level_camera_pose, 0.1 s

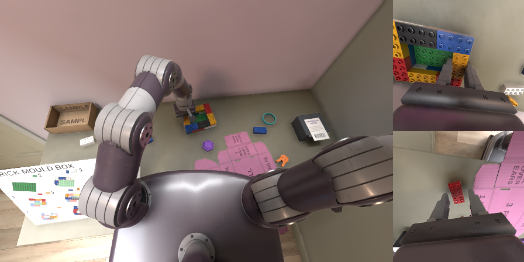R 444 791 135, -1 100 0, -91 -1 -42, 46. L -56 801 477, 0 100 -1, -96 0 -29, 30. Base. Head 0 63. Camera 845, 0 89 46, 100 0 0
R611698284499600500409499458046 L486700369500600499404500471030 B500500500 E500500

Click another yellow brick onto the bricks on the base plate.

R611698284499600500409499459046 L486703369500600500405500470020
